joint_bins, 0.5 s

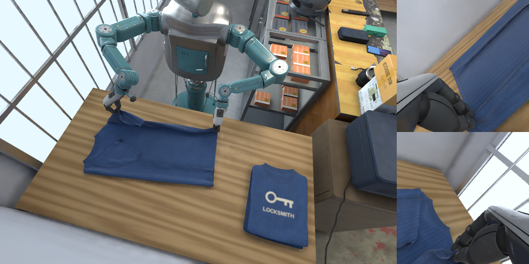R joints 113 34 -103 85 62 -95 111, 637 -275 162, 9 0 -100, 50 -87 5, 0, tips 13 40 125, 22 47 125, 5 50 126. L joints 98 55 -103 121 37 -70 87, 537 233 57, 9 1 -100, -99 -12 -9, 0, tips 15 -39 125, 22 -49 125, 3 -45 124. Torso joints 228. Base. Camera 1130 238 1045, -48 -8 -87, -23 97 4

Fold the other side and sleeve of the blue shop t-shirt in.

128 128 128 129 128 127 128 0 128 128 128 128 128 128 128 128 128 128 128 128 129 128 128 128 0 128 128 128 128 128 128 128 128 128 128 184 135 128
